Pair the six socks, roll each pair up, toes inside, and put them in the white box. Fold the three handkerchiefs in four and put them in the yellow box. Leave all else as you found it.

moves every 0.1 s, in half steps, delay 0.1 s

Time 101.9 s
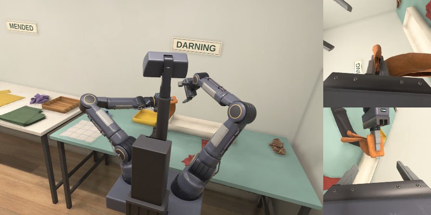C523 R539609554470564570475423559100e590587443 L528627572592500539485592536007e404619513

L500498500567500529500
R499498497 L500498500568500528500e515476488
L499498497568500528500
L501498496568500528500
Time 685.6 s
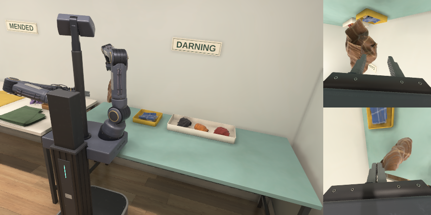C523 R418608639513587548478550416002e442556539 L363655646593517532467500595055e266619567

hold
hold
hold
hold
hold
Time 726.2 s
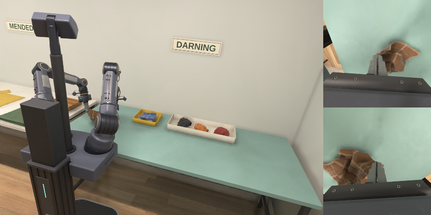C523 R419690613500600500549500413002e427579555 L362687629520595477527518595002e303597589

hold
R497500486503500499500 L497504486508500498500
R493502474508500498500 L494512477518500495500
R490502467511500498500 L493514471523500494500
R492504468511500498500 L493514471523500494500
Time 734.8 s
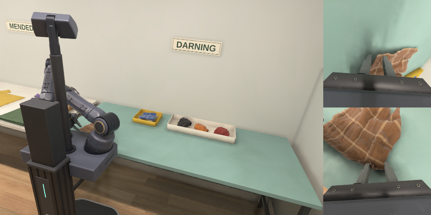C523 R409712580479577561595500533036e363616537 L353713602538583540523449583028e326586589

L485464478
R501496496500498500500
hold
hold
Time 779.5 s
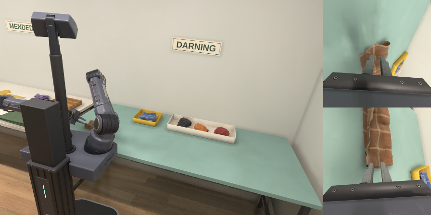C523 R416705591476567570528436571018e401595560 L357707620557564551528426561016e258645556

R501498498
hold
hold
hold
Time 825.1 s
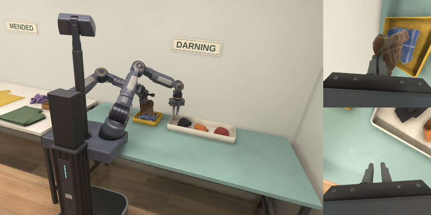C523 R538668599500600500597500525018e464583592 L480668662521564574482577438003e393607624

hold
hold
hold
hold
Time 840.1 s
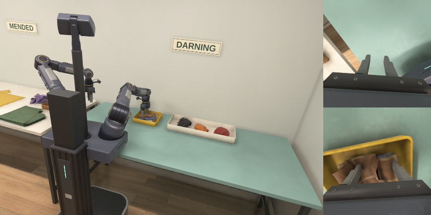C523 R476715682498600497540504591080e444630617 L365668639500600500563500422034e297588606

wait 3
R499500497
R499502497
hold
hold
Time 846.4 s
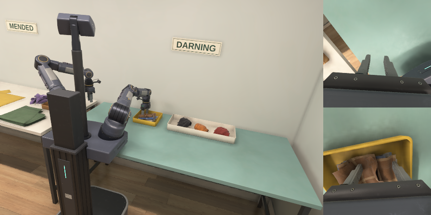C523 R476715683497600494540507591076e448634617 L365668639500600500563500422034e297588606

R503502502
R502502501500500500497
R503502499
R502502501500500500497
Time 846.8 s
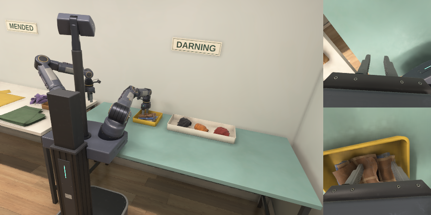C523 R477715684497600494540507591071e450636617 L365668639500600500563500422034e297588606

R503502502
R503502502500500500497
hold
R502502501500500500497
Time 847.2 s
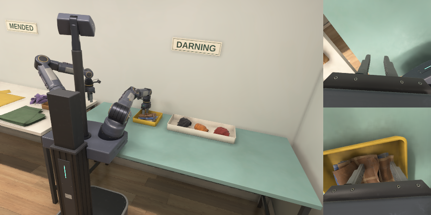C523 R477715685497600494540507591065e452638617 L365668639500600500563500422034e297588606

R503502502
R503502502500500500497
hold
R501502498500500500497
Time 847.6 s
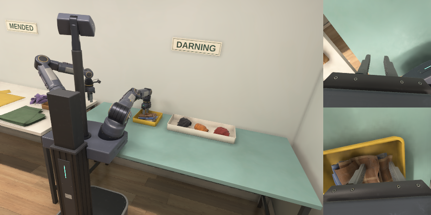C523 R478715686497600493540507591060e455641617 L365668639500600500563500422034e297588606

hold
R502502497500500500497
hold
R502502497502500501497
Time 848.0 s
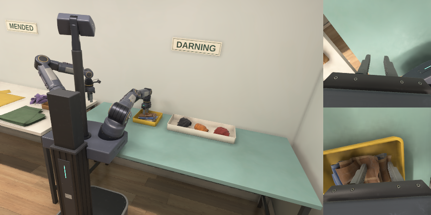C523 R478715686497600493540508591054e456642617 L365668639500600500563500422034e297588606

hold
R499502497500500500497
hold
R499502497501500498497
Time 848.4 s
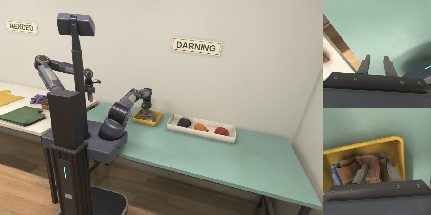C523 R478715686497600493540508591049e456642617 L365668639500600500563500422034e297588606

hold
R499502497500500500497
hold
R502502497502500501497
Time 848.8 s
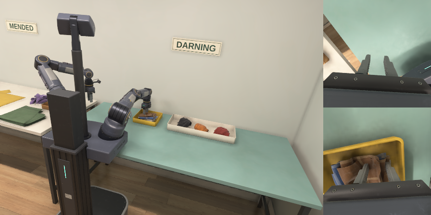C523 R478715686497600493540508591043e456642617 L365668639500600500563500422034e297588606

hold
R499502497501500498497
hold
hold
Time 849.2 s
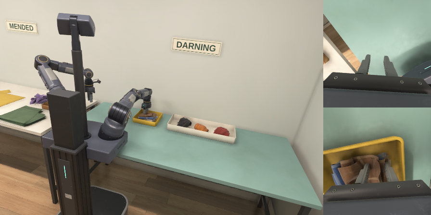C523 R478715686497600493540508591038e455641617 L365668639500600500563500422034e297588606

hold
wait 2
R501482498503500499500
R501466496506500499500
R499456494
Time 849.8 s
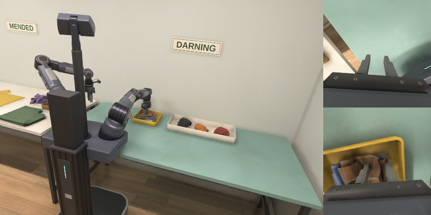C523 R478715686497600493540507591038e454640617 L365668639500600500563500422034e297588606

R498456492504500498500
R499456490504498498503
R499456487504498498500
R499458483504498498500
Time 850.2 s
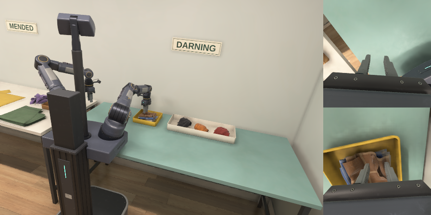C523 R478706685498600497540504592038e448629617 L365668639500600500563500422034e297588606

R498460477504498498500
R496462473503496499500
R494464472503496499500
R495468471503496499500
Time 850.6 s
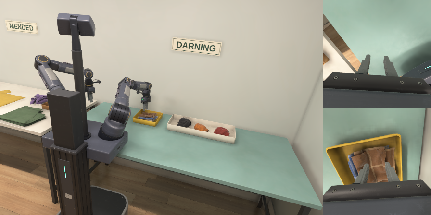C523 R477698681499600499538501592041e441618615 L365668639500600500563500422034e297588606

R492472464501496498500
R492478461500496500500
R491482463500496500500
R495490475500496500500
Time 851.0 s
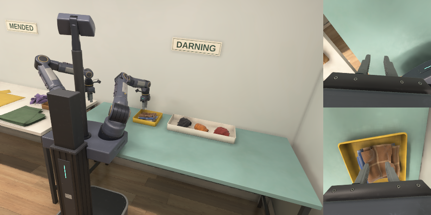C523 R475692675500600501535500594041e435609611 L365668639500600500563500422034e297588606

R498496489
hold
hold
R502500497500516500523
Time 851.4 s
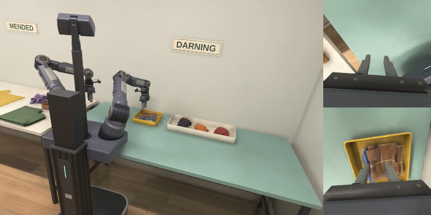C523 R475691672500600501534500594041e433606610 L365668639500600500563500422034e297588606

R504502493500530500500
R505502492500536500500
R505502492500536500500
R504502493500536500500
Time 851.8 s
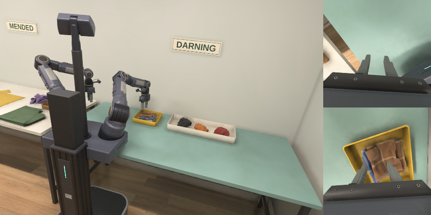C523 R475691671500600500552500585058e432607610 L365668639500600500563500422034e297588606

R504502493500536500500
R505502492500536500500
R505502492500536500500
R504502491500538500500
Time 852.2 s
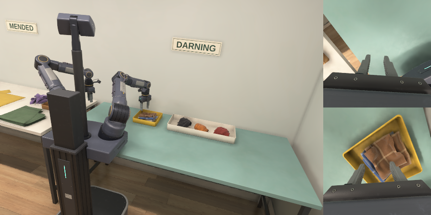C523 R476692670500600500572499569064e431608610 L365668639500600500563500422034e297588606

R504502491499536502500
R504502493499536502500
R506502494500536500500
R505502492500536500500
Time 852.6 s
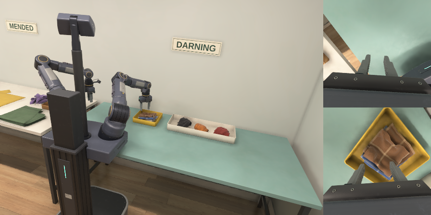C523 R477693669500600500588500547064e430609611 L365668639500600500563500422034e297588606

R504502491500536500500
R504502493500536500500
R504502493500536500500
R505504492500536500500
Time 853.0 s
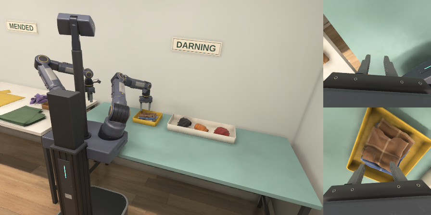C523 R478693668500600500597500522064e429610611 L365668639500600500563500422034e297588606

R505504492500536500500
R505502492500536500500
R504502493500536500500
R503502492500536500500
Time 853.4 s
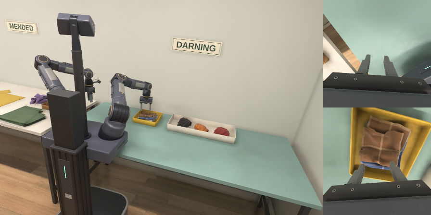C523 R479694666500600500600500496064e428612611 L365668639500600500563500422034e297588606

R504502493500534500500
R504500493500520500500
R503500495500508500500
hold
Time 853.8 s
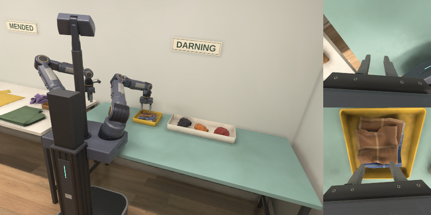C523 R479695665500600499597500478064e427613612 L365668639500600500563500422034e297588606

hold
R501514498
R502528497
R502538497502500501500
R504536498
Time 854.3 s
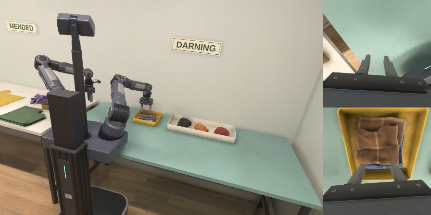C523 R479698665500600499597500477064e427614612 L365668639500600500563500422034e297588606

R503534502
R502534504
R503536507
R503534507
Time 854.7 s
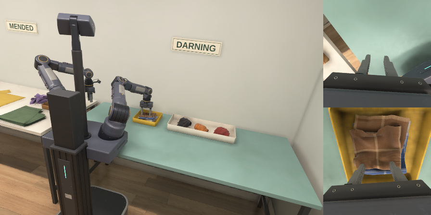C523 R480705666500600500597500477064e429619614 L365668639500600500563500422034e297588606

R505534508
R503532507
R502520501
R501508498
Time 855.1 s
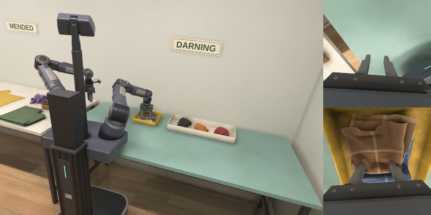C523 R480713668500600500597500477064e431624615 L365668639500600500563500422034e297588606

hold
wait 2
R501502498
R501504498
hold
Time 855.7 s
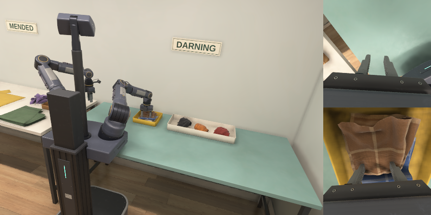C523 R480714668500600500597500477064e431625615 L365668639500600500563500422034e297588606

R499502497
R499504497
hold
hold
